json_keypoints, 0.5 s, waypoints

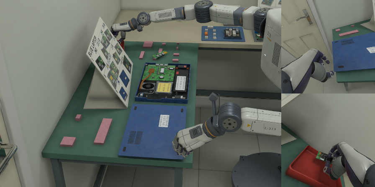R 751 -621 54, 46 -7 -88, 87 -12 47, 3, tips 17 34 106, 19 58 108, 7 45 63, -10 43 56, -22 42 51. L 609 367 72, 8 -34 -94, -100 -1 -8, 16, tips 15 -25 124, 15 -69 125, 6 -43 74, -10 -40 66, -21 -39 59. Base. Camera 896 1365 929, -12 -84 -52, -99 17 -4
{"right": {"points": [695.5, -613.1, 160.5, 740.9, -619.6, 49.1, 761.2, -622.5, 59.9], "thumb": [17.1, 33.5, 106.3], "index": [19.2, 58.3, 107.7], "middle": [6.7, 44.9, 62.6], "ring": [-10.3, 42.9, 55.8], "little": [-22.1, 42.1, 50.7]}, "left": {"points": [599.4, 407.8, 184.2, 590.8, 366.8, 70.3, 627.1, 367.0, 73.3], "thumb": [14.9, -24.7, 124.5], "index": [15.4, -68.9, 125.2], "middle": [6.4, -43.3, 73.9], "ring": [-9.8, -40.0, 66.3], "little": [-21.2, -39.3, 59.2]}, "base": [0.0, 0.0, 0.000]}

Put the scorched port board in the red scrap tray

{"right": {"points": [696.5, -612.9, 118.1, 743.5, -619.3, 7.5, 761.0, -621.7, 16.9], "thumb": [18.7, 39.5, 103.3], "index": [19.4, 51.4, 103.9], "middle": [6.7, 45.0, 62.6], "ring": [-10.7, 42.4, 55.6], "little": [-21.7, 42.1, 50.6]}, "left": {"points": [599.3, 407.8, 184.3, 590.7, 366.8, 70.4, 627.1, 367.0, 73.4], "thumb": [15.0, -24.6, 124.5], "index": [15.3, -68.9, 125.2], "middle": [6.3, -43.4, 73.2], "ring": [-9.8, -40.0, 66.4], "little": [-21.5, -39.3, 58.8]}}
